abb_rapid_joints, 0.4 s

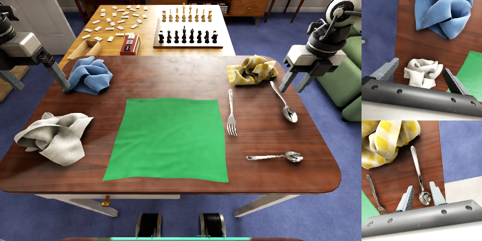R joints 87 58 -91 90 -91 87 -148, 477 -330 861, 0 0 -100, 0 -100 0, 40. L joints -41 124 30 101 113 -70 27, 431 356 915, 0 0 -100, 0 -100 0, 110. Torso joints 340. Base. Head 0 54. Camera 113 0 1203, 58 0 -81, 0 -100 0
T_ROB_R: MoveAbsJ [87.2,58.4,-90.6,90.2,-91.1,87.1,-148.3], vmax, fine, tool0;
T_ROB_R: g_MoveTo 39.9;
T_ROB_L: MoveAbsJ [-41.2,124.0,29.7,100.7,112.7,-70.2,27.0], vmax, fine, tool0;
T_ROB_L: g_MoveTo 110.0;
Set_torso [339.9];
Set_base [0.0,0.0,0.0];
Set_head [0.0,54.4];

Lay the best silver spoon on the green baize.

T_ROB_R: MoveAbsJ [86.3,58.2,-90.8,89.6,-91.8,85.9,-148.6], vmax, fine, tool0;
Set_base [-0.1,0.0,0.0];
Set_head [0.1,54.5];
